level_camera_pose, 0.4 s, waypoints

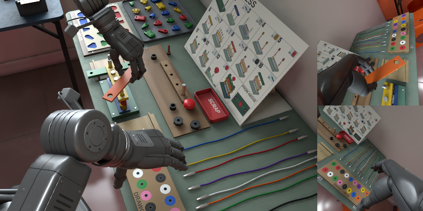R -29 538 322, 0 100 0, 86 0 51, 96, tips 15 -12 123, 21 106 124, 4 106 125, -13 107 122, -28 104 102. L -92 615 670, 0 100 0, -85 0 52, 24, tips 15 -26 124, 23 -66 125, 7 -65 125, -10 -42 56, -22 -42 51. Camera 784, -1 74 67, 100 1 0
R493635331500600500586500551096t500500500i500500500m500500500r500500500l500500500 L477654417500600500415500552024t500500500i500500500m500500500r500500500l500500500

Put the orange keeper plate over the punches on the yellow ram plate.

L470651428500600501401500511010t503473491i498513496m499514494l501501500
